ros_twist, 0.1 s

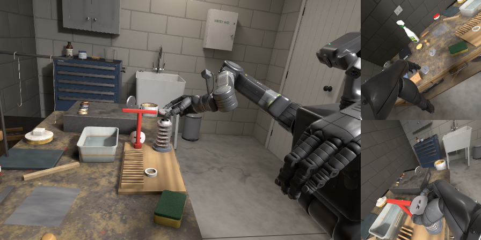R 548 -275 166, 86 3 -51, 3 -100 0, 36, tips 14 11 124, 15 80 125, 7 45 62, -10 43 56, -22 41 51. L 381 281 238, 0 0 -100, -100 0 0, 96, tips 15 12 123, 21 -106 124, 4 -106 125, -13 -107 122, -28 -104 102. Base. Camera 657 542 411, -19 -93 -32, -98 16 12

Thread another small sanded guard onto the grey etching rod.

right_twist: {linear: {x: 0.001, y: 0.002, z: -0.009}, angular: {x: 0.00, y: 0.00, z: 0.00}}
right_gripper: {position: 0.021}
right_thumb: {thumb_x: 0.000, thumb_y: 0.000, thumb_z: 0.000}
right_index: {index_x: 0.000, index_y: 0.000, index_z: 0.000}
right_middle: {middle_x: 0.000, middle_y: 0.000, middle_z: 0.000}
right_ring: {ring_x: 0.000, ring_y: 0.000, ring_z: 0.000}
right_little: {little_x: 0.000, little_y: 0.000, little_z: 0.000}
left_twist: {linear: {x: 0.000, y: 0.000, z: 0.000}, angular: {x: 0.00, y: 0.00, z: 0.00}}
left_gripper: {position: 0.096}
left_thumb: {thumb_x: 0.000, thumb_y: 0.000, thumb_z: 0.000}
left_index: {index_x: 0.000, index_y: 0.000, index_z: 0.000}
left_middle: {middle_x: 0.000, middle_y: 0.000, middle_z: 0.000}
left_ring: {ring_x: 0.000, ring_y: 0.000, ring_z: 0.000}
left_little: {little_x: 0.000, little_y: 0.000, little_z: 0.000}
cmd_vel: {linear: {x: 0.000, y: 0.000}, angular: {z: 0.00}}
